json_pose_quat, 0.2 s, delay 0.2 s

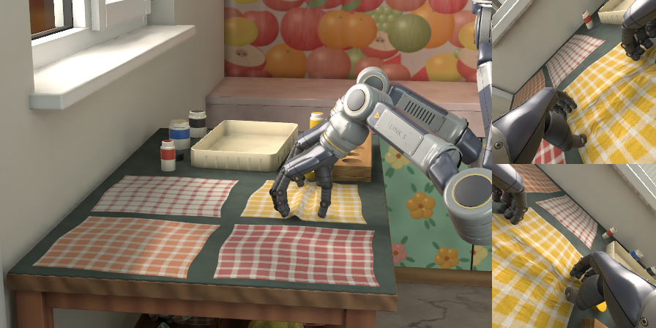R 468 -53 794, 2 0 -100, 100 5 2, 26, tips 16 32 122, 20 71 125, 4 74 125, -13 69 122, -27 71 110. L 476 140 795, 1 0 -100, -99 15 -1, 53, tips 15 -12 125, 21 -81 126, 4 -79 125, -13 -76 122, -27 -78 109. Base. Camera 400 1603 1278, 12 -96 -26, -99 -13 0
{"right": {"position": [0.468, -0.053, 0.794], "rotation": [0.006, 0.691, 0.723, 0.008], "gripper": 0.026, "thumb": [0.016, 0.032, 0.122], "index": [0.020, 0.071, 0.125], "middle": [0.004, 0.074, 0.125], "ring": [-0.013, 0.069, 0.122], "little": [-0.027, 0.071, 0.110]}, "left": {"position": [0.476, 0.140, 0.795], "rotation": [0.004, -0.652, 0.759, -0.001], "gripper": 0.053, "thumb": [0.015, -0.012, 0.125], "index": [0.021, -0.081, 0.126], "middle": [0.004, -0.079, 0.125], "ring": [-0.013, -0.076, 0.122], "little": [-0.027, -0.078, 0.109]}, "base": [0.000, 0.000, 0.000]}

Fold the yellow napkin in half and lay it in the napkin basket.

{"right": {"position": [0.467, -0.054, 0.791], "rotation": [0.003, 0.691, 0.723, 0.004], "gripper": 0.066, "thumb": [0.015, 0.002, 0.124], "index": [0.021, 0.085, 0.126], "middle": [0.004, 0.085, 0.125], "ring": [-0.013, 0.085, 0.122], "little": [-0.027, 0.086, 0.109]}, "left": {"position": [0.476, 0.140, 0.792], "rotation": [0.005, -0.652, 0.759, -0.001], "gripper": 0.062, "thumb": [0.015, -0.009, 0.124], "index": [0.021, -0.085, 0.126], "middle": [0.004, -0.085, 0.125], "ring": [-0.013, -0.085, 0.122], "little": [-0.027, -0.087, 0.109]}}
